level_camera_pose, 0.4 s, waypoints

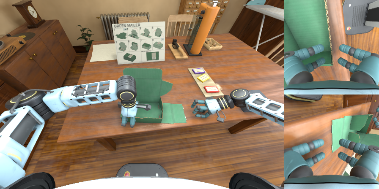R 283 529 290, -76 64 3, -64 -77 2, 30, tips 19 -23 109, 19 23 109, -19 23 109, -19 -24 109. L -55 487 236, -1 100 0, -14 0 -99, 30, tips 19 23 109, 19 -23 109, -19 -23 109, -19 23 109. Base. Head 0 52. Camera 558, 0 79 62, 100 0 0
R571632322424564503436423502030t500500500i500500500m500500500r500500500 L486622309499600500486500401030t500500500i500500500m500500500r500500500 B500500500 E500500

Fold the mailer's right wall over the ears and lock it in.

R571632322424564503436424502030r500499500 L487622308499600500497500400030r500499500
